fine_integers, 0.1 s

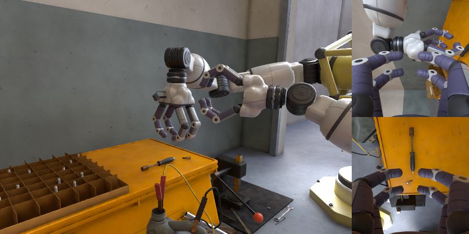R 943 -421 394, 4 1 -100, 17 -99 0, 42, tips 30 -34 210, 29 34 210, -29 34 210, -29 -34 210. L 891 -308 597, 55 -84 2, 5 0 -100, 40, tips 29 33 211, 29 -33 211, -29 -33 211, -29 33 211. Camera 1464 440 675, -51 -84 -18, -85 52 1
94250,-42057,39357,-31238,-2705,-599,4212,3003,-3375,21021,2948,3397,21042,-2948,3373,21030,-2948,-3419,21031,89131,-30784,59741,-5128,18643,-18825,3989,2929,3256,21070,2948,-3293,21084,-2948,-3271,21064,-2948,3270,21074

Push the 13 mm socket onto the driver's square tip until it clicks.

done
